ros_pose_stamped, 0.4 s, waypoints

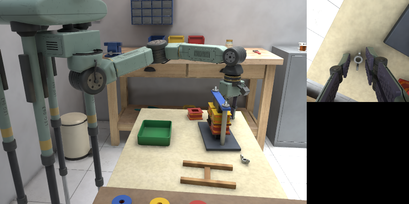R 727 253 19, 0 1 -100, -60 -80 0, 29. Base. Camera 886 -757 429, -42 84 -33, 90 44 -1
pose: {position: {x: 0.7269, y: 0.2533, z: 0.0187}, orientation: {x: -0.948, y: 0.319, z: 0.004, w: 0.003}}
gripper: {position: 0.0289}
base: {forward: 0.0000, left: 0.0000, turn_left: 0.000}

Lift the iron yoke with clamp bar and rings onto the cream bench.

pose: {position: {x: 0.7267, y: 0.2531, z: 0.0262}, orientation: {x: -0.948, y: 0.319, z: 0.004, w: 0.003}}
gripper: {position: 0.0319}
base: {forward: -0.0001, left: 0.0001, turn_left: 0.000}
